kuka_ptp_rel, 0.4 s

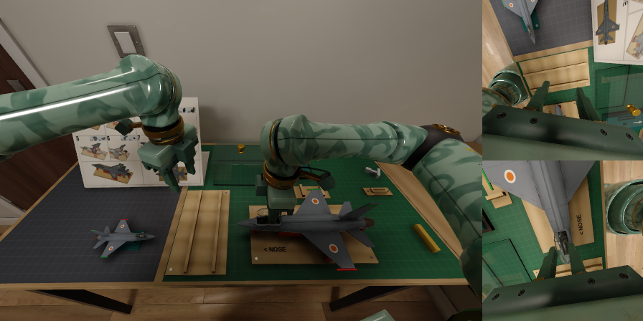R joints 89 44 -77 132 129 -123 56, 378 -157 914, 0 0 -100, -96 28 0, 23. L joints 108 19 -86 97 136 -116 -12, 480 36 982, 0 -1 -100, 77 -64 1, 50. Torso joints 247. Base. Camera 186 -22 1286, 70 -20 -68, -28 -96 0

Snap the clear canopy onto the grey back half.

R: PTP_REL {A1 -2.46, A2 -0.84, A3 -0.80, A4 -0.34, A5 -3.41, A6 0.80, A7 -0.65}
R: GRIP(19.3)
L: PTP_REL {A1 -0.05, A2 0.06, A3 0.02, A4 -0.01, A5 -0.03, A6 0.00, A7 -0.07}
